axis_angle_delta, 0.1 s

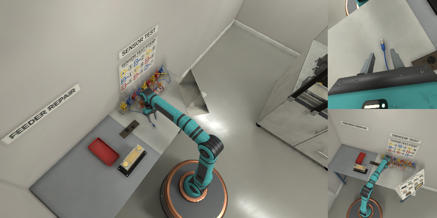R 641 -48 63, -47 13 -88, 26 97 0, 44. Camera 302 538 1339, 22 -48 -85, -77 -62 15

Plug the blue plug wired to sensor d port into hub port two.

position: 0.1 0.2 -0.9; rotation: 0.75 -0.15 -0.65 0.2
